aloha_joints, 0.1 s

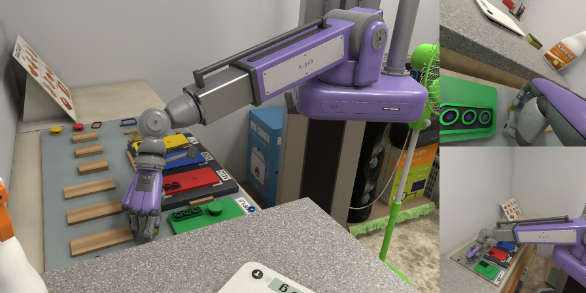R joints 54 76 114 35 -57 -69, 502 -453 11, 1 0 -100, 100 0 1, 0, tips 18 34 104, 19 59 104, 6 35 84, -9 30 76, -18 32 67. Torso joints 696. Base. Camera 1094 -257 526, -89 -8 -45, -9 100 0
[0.942, 1.325, 0.114, 0.619, -0.995, -1.196, 0.00, 0.018, 0.034, 0.104, 0.019, 0.059, 0.104, 0.006, 0.035, 0.084, -0.009, 0.030, 0.076, -0.018, 0.032, 0.067, 0.696, 0.000, 0.000, 0.000]

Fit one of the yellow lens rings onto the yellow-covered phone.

[0.943, 1.346, 0.110, 0.611, -1.013, -1.183, 0.00, 0.018, 0.038, 0.102, 0.020, 0.055, 0.102, 0.006, 0.033, 0.080, -0.009, 0.029, 0.072, -0.017, 0.031, 0.063, 0.696, 0.000, 0.000, 0.000]
